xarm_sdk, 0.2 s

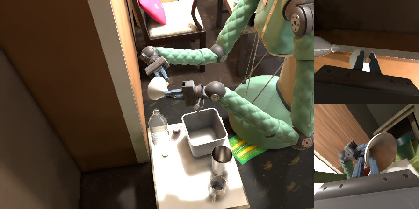R 709 242 821, -23 97 5, 88 23 -42, 17. L 703 345 823, 96 -23 -16, 11 -22 97, 17. Camera 754 1245 1866, 0 -64 -77, -99 12 -10
right.set_servo_cartesian([708.6, 242.3, 820.8, -82.9, -64.9, 7.0])
right.set_gripper_position(134)
left.set_servo_cartesian([702.5, 344.8, 823.5, 99.3, -10.7, 74.9])
left.set_gripper_position(129)

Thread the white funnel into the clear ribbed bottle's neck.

right.set_servo_cartesian([707.2, 248.3, 821.1, -83.1, -64.9, 7.2])
left.set_servo_cartesian([702.7, 344.5, 823.6, 99.3, -10.7, 74.9])
left.set_gripper_position(110)
